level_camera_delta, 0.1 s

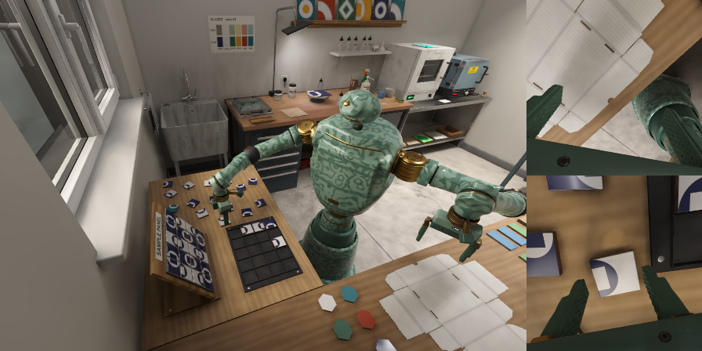R -168 815 779, 0 100 0, 42 0 -91, 61. L 579 618 474, 0 100 0, -77 0 64, 110. Base. Camera 847, 1 59 81, 100 -2 0

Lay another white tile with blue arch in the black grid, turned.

R500506499 L500500500
